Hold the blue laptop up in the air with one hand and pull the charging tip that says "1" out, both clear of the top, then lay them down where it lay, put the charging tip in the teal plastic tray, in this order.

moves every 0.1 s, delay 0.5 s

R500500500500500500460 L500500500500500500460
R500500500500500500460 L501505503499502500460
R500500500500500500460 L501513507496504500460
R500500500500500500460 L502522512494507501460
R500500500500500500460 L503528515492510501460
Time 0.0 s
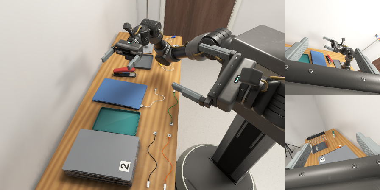C546 R471612404454507411411503546110e530657487 L525571346425507566558458570110e580600250

R501500500500500500460 L504535518491512501466
R501499499500500500460 L504540521489514502500
R500499499500500500460 L505544524488515502500
R500500500500500500471 L504545524487515501500
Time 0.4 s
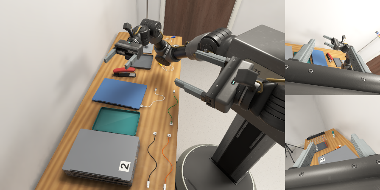C546 R471612404454507411411503546079e531657487 L525574348428509568561461569073e580602250

L505545523488515501500
L505545522488515502500
L505545522488516502500
L505546522487516501500
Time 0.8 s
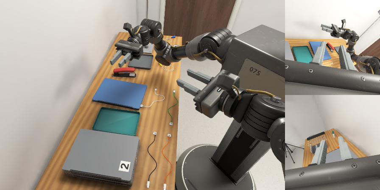C546 R471612404454507411411503546022e531657487 L526589356441518578573472562032e578612253

L505546522487515501500
L505545522487515502500
L505545522487515502500
L505545521487515501500
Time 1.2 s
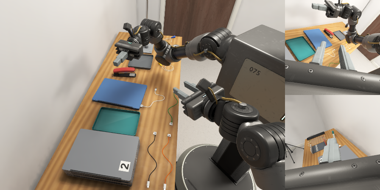C546 R471612404454507411411504546000e531657487 L528608366458532585586483549032e575620259

L505546520488515501500
L504545520488515502500
L504545519487515502500
L504547520487515502500
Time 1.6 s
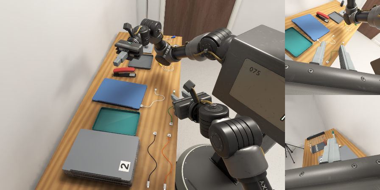C546 R471612404454507411411504546000e531657487 L530627375476547585595493530032e570623266

L505549520488514501500
L504552519488514501500
L504553517490511501500
L503554515493507502500
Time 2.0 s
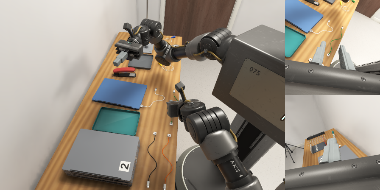C546 R471612404454507411411504546000e531657487 L531646384493561579600498510032e564623276

L502548511496503501500
L501539506
L501525503500500500500
hold
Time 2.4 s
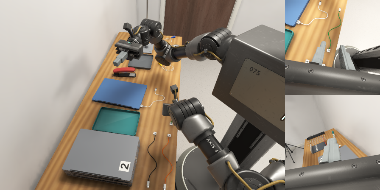C546 R471612404454507411411504546000e531657487 L533667392508573567599500489032e558621291

hold
hold
L500500500
L500503500500500500497
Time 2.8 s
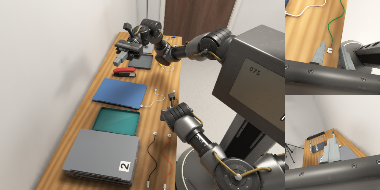C546 R471612404454507411411504546000e531657487 L534686396511577563599499484032e558628300

L501512500
L502521500
L502525500e506518503
L501523500
L501519501
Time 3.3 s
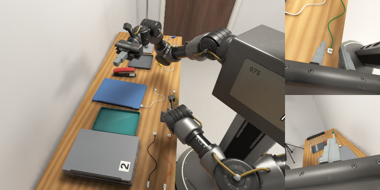C546 R471612404454507411411504546000e531657487 L534687397510577563599500484032e558630300

L501513501
hold
hold
L500503500499500500471
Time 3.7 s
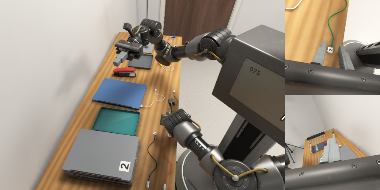C546 R471612404454507411411504546000e531657487 L534694397511577564599500484029e560634301

hold
hold
L501503501500500500500
hold
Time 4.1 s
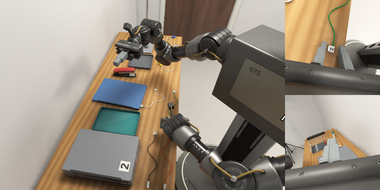C546 R471612404454507411411503546000e531657487 L534699397510576564599500484029e561637302

L494501496
L484498488
L475495479
L473492475
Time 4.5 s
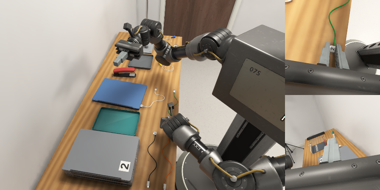C546 R471612404454507411411504546000e531657487 L534699397510577564599500484013e561637302

L477493469
L483495464
L488498459
L491499457
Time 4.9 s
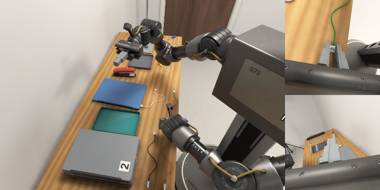C546 R471612404454507411411504546000e531657487 L532699395510576564599500484013e560636302

L493500456
L493500456
L493500456
L492500457
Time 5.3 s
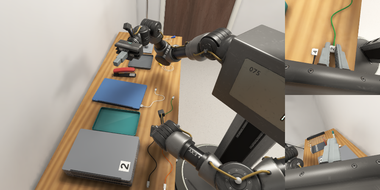C546 R471612404454507411411504546000e531657487 L522697383510577563599500484013e559630297

L493502460
L494503464
L496506472
L497509480500500500513
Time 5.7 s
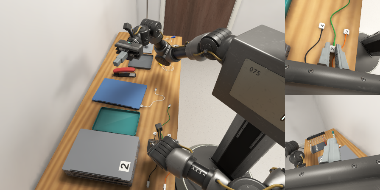C546 R471612404454507411411504546000e531657487 L519696365510576564599500484013e562627286

L498508489
hold
hold
hold
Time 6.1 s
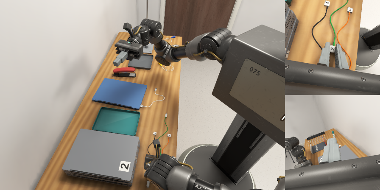C546 R471612404454507411411504546000e531657487 L516697348510576564599500484013e564624278

L499497497
L499487496
L499475495499500500500
L499467495
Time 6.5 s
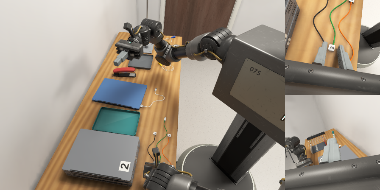C546 R471612404454507411411503546000e531657487 L516699343510576564599500484026e564624277

L500468495e501485492
L500474496
L500483498
L500493499
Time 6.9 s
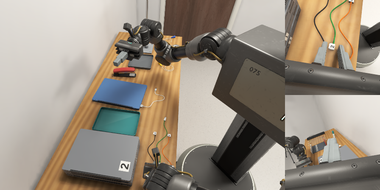C546 R471613404454507411411504546000e531657487 L515697342510576564599500484026e564623276

hold
hold
L500500500
R500498500 L500498500
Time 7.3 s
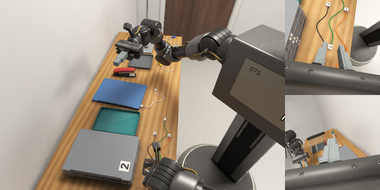C546 R471612404454507411411504546000e531657487 L515684340510577563599500484026e565617273

R500493500e499494500 L500493500e500494500
R500487500e500487500 L500487500e500487500
R501481499e500481500 L500481500e500481500
R501476499e499477501 L501477500e500478499
R500473500e497474501 L501473500e500475499
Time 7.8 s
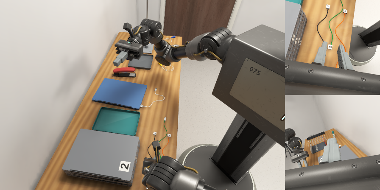C546 R471612404454507411411504546000e531657487 L515683339510577563599500484026e565615272

R500474500e498475501 L500474499e500475499
R500476500e499477500 L500476500e500477500
R500478500e500478500 L500478500e500478500
R500478500e500478500 L500478500e500478500
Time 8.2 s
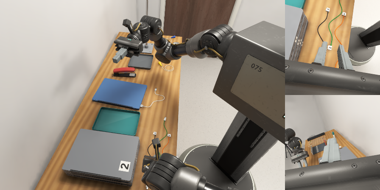C546 R471608404454507411411504546000e530652487 L515678340510577563599500484026e565611272

R501480500e501480500 L500480500e500479500
R501479500e500480500 L500480500e500480500
R500480500e501481499 L500480500e500480500
R500479500e500479500 L500478500e500479500
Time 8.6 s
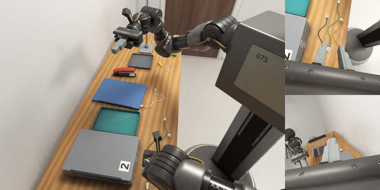C546 R471597404454507411411503546000e529642488 L515667339510577563599500484026e565601272

R500479500e500479500 L500479500e500479500
R501480500e501480500 L500480500e500480500
R501479499e500480500 L501480500e500480500
R500480499e500480500 L501480500e500480500
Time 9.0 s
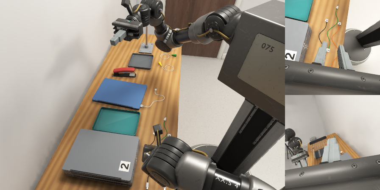C546 R471588404454507411411504546000e529633488 L515658340510577563599500484026e565592272

R500481500e501481499 L500481499e500480500
R500484500e504484498 L500484499e500482501
R500489500e504488498 L500489500e500487501
hold
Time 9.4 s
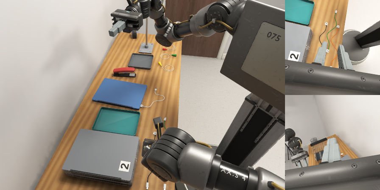C546 R471580404454507411411504546000e529625488 L515650340510577563599500484026e565583272

hold
hold
hold
R501499500
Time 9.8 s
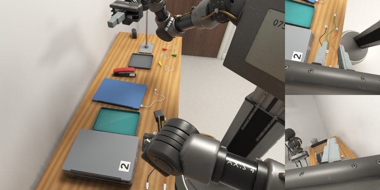C546 R471572404454507411411504546000e530617487 L515642339510577563599500484026e565575272

hold
R500504502499501498500
R499510504497504496500
R499514505496506495500
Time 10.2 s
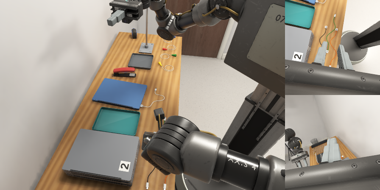C546 R470571404454507411411504546000e531616487 L515641340510577563599500484026e565574272

R499515506496506495500
R499517507496506494500
R499520509495508492500
R498525511494510490500
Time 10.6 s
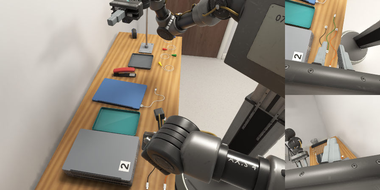C546 R471571404454507411411505546000e531616487 L515641339510577563599500484026e565574272

R498530512493511488500
R498533513492512487500
R498534514492513487500
R497535515492513487500
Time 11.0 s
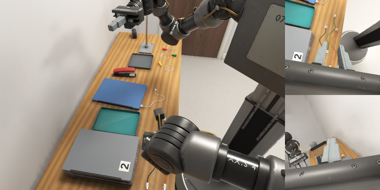C546 R470578407447506415416514553000e537623484 L515641339510577563599500484026e565574272

R498535515492513488500
R498535514492513487500
R498534514492513487500
R498534514492512487500e522515477
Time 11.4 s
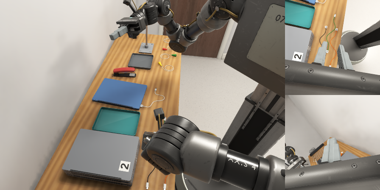C546 R469590411436507423429532562000e549632480 L515641340510577563599500484026e565574272

R499535514492513487500e522514476
R499535514492513487500e521512478
R499535514492513488500e519510480
R499536515491513487500e517509480
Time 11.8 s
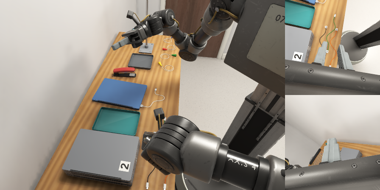C546 R468604418425512435449552569000e561640472 L515641340510577563599500484026e565574272

R499536515492513487500e514508481
R499535515492513487500e512506481
R499535515492513487500e510506482
R500535514492513487500e508505483
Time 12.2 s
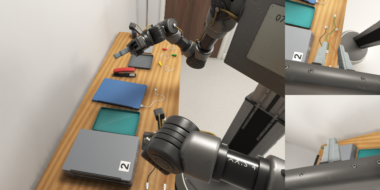C546 R467619424417520448473567569000e571645463 L515641339510577563599500484026e565574272

R500537514492513487500e506505483
R500536514492513487500e504504485
R501536514492513487500e503504486
R501536514492512487500e501503487
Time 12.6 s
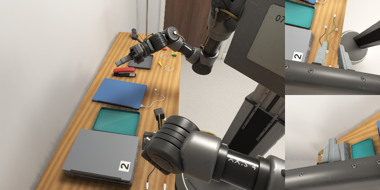C546 R467634430413530461499578563000e577648455 L515641340510577563599500484026e565574272

R501536514492513487500e499503488
R501535514492513487500e497503490
R501536514492513487500e496503491
R501532512493511489500e495502493
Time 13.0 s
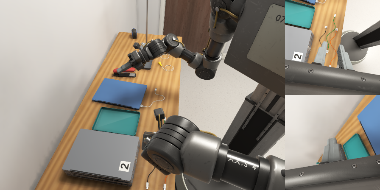C546 R466649436414542472524583551000e580650448 L515641339510577563599500484026e565574272

R501527510494510490500e495502495
R501520508495507493500e495501496
R501514506497505495500
R501511505498504495500
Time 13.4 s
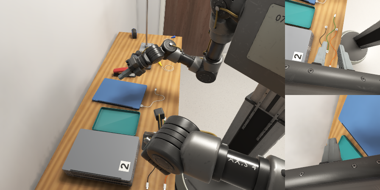C546 R467664441419555482547581535000e580652443 L515641339510577563599500484026e565574272

R501511504498505495500
R500511504497505496500
R501512504497504496500
R501508503498503497500
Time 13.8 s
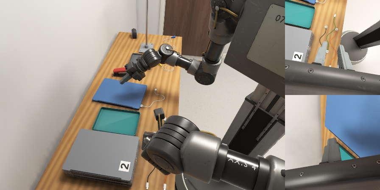C546 R467675446425565487562576520000e578652441 L515641340510577563599500484026e565574272

hold
hold
hold
R500511501
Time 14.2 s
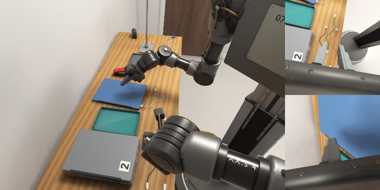C546 R467680448428569489568572513000e576653440 L515641339510577563599500484026e565574272

R501522502
R501527502
R501524502
R501519501e501501493
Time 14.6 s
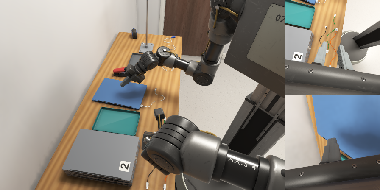C546 R467682448430571490570571510000e576653440 L515641340510577563599500484026e565574272

R501512500
R500509500
R500508500
R500506500
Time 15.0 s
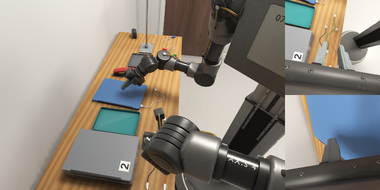C546 R467689449430571490570571510000e577653438 L515641340510577563599500484026e565574272

hold
hold
hold
Re504497516
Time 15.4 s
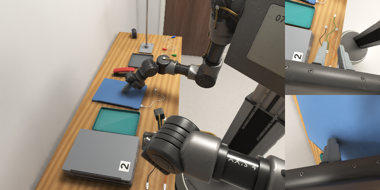C546 R467695449430570490570571510000e578653436 L515641339510577563599500484026e565574272

Re508493533
Re509490543
Re506488544
Re503485545
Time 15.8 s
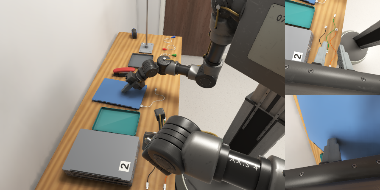C546 R467695449429570490569572510000e578653436 L515641339510577563599500484026e565574272

Re499482545
Re495481544
Re492479543
Re488477542
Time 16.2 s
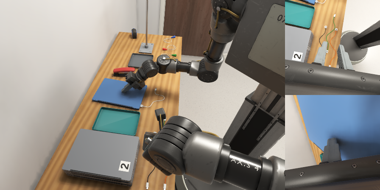C546 R467695449429569490569572510000e581651447 L516641339510577564599500484026e565574272

Re484476540
Re481475538
Re478474535
R500506499e474472532
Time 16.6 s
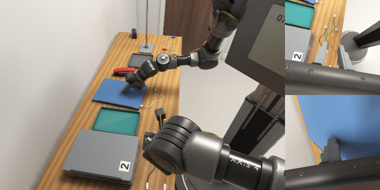C546 R467695449429569490569572510000e581644464 L515641339510577563599500484026e565574272

Re471472529
Re469472526
Re467472522
Re465473518
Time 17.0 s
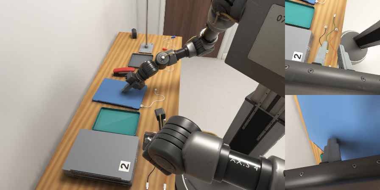C546 R467695449429569490569572510000e576635480 L515641339510577563599500484026e565574272

Re464474514
Re464475510 L499501500
Re463475507
Re464478503
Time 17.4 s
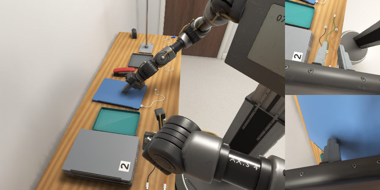C546 R467695449429569490569572509000e565623492 L515641339510577563599500484026e565574272

Re466481500
Re468482498
R502507499e472486496
R508508499e485493497
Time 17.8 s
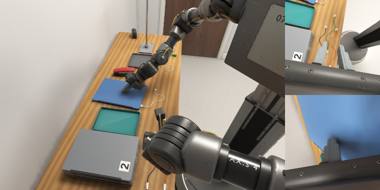C546 R467695449429570490569572510000e551612499 L515641339510577563599500484026e565574272

R516509498
R530509497
R541509497
R543510497
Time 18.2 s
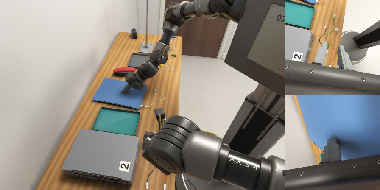C546 R467695449429570490569572509000e538604499 L515641339510577563599500484026e565574272

R544510497
R545510496
R546510496
R546510496
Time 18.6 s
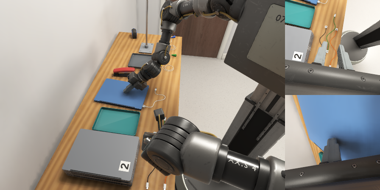C546 R472695449428569490568573510000e536602499 L515641339510577564599500484026e565574272

R545510496
R545510496
R546510496
R546510496
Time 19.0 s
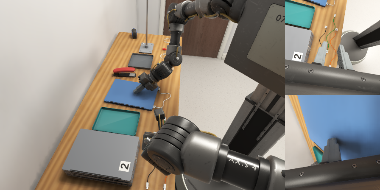C546 R487695447427568490567573510000e544605501 L515641339510577564599500484026e565574272

R546510496
R546510496
R546510496
R546510496
